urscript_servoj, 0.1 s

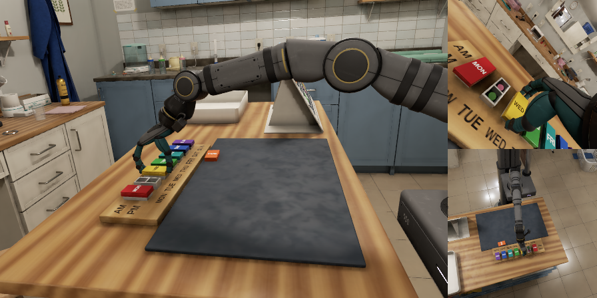R joints 15 61 6 42 2 41 -12, 707 -113 39, 0 -1 -100, 100 -4 0, 52, tips 13 7 105, 20 72 105, 5 72 105. Torso joints 503. Base. Camera 418 549 332, 17 -92 -34, -99 -16 -6
servoj([0.2572, 1.0610, 0.0980, 0.7344, 0.0372, 0.7142, -0.2158])
rq_move(90)
set_thumb([0.013, 0.007, 0.105])
set_index([0.020, 0.072, 0.105])
set_middle([0.005, 0.072, 0.105])
set_torso([0.503])
set_base([0.000, 0.000, 0.0000])

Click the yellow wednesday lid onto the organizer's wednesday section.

servoj([0.2570, 1.0720, 0.0984, 0.7392, 0.0374, 0.6992, -0.2173])
rq_move(137)
set_thumb([0.014, 0.035, 0.100])
set_index([0.019, 0.058, 0.104])
set_middle([0.005, 0.058, 0.102])
set_base([0.000, 0.000, -0.0001])
